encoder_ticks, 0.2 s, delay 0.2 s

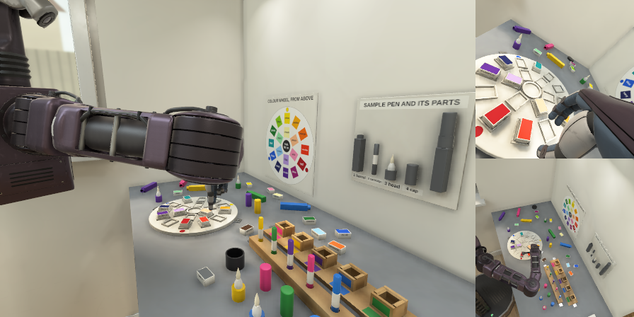R joints 77 75 -90 124 80 -42 7, 419 -190 86, -3 8 -100, 73 68 3, 36, tips 12 15 105, 20 63 105, 5 64 106, -8 34 55, -18 33 50. Torso joints 620. Base. Camera -32 -690 349, 74 65 -19, 66 -75 -1
2920,2904,1021,3453,2956,1569,2132,36,12,15,105,20,63,105,5,64,106,-8,34,55,-18,33,50,620,0,0,2048

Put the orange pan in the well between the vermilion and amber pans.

2907,2971,1046,3330,2981,1579,2120,36,12,14,105,20,64,105,5,64,106,-8,34,55,-17,33,49,620,0,0,2048
